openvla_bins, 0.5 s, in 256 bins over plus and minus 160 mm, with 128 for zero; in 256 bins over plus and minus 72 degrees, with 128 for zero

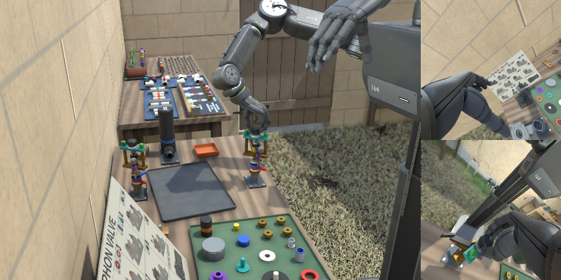R 147 -37 1238, 3 91 40, 100 -3 -2, 21, tips 12 22 104, 20 56 105, 5 55 104, -8 34 53, -18 33 47. L 201 -123 593, 3 91 41, 96 -14 25, 81, tips 13 10 103, 18 -89 104, 3 -90 105, -11 -90 102, -24 -88 86. Base. Camera 1522, -3 -91 -40

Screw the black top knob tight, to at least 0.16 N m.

128 129 128 131 218 168 17 128 132 126 128 126 127 128 127 128 128 128 125 128 129 125 128 127 129 128 128 128 255 128 128 128 128 128 128 128 128 128 128 128 128 128 128 128 128 128 128
